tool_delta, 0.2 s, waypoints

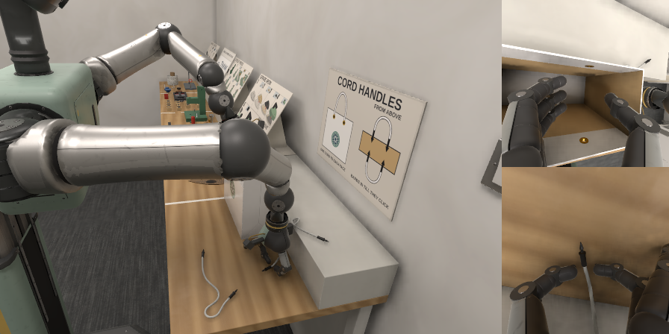R 88 659 679, 0 100 0, -56 0 83, 20, tips 0 -20 128, 23 102 129, 0 18 130, -23 100 132. L 32 451 883, 47 86 -17, 27 -32 -91, 56, tips 0 38 145, 23 -36 147, 0 -36 147, -23 -36 147. Base. Camera 659, 2 45 89, 100 -4 0

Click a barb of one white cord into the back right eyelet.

R501500504500500500499t500501500i500500500m500500501r500504496 L500500501500500500501t500499500i500500500m500500500r500500500 B500500500
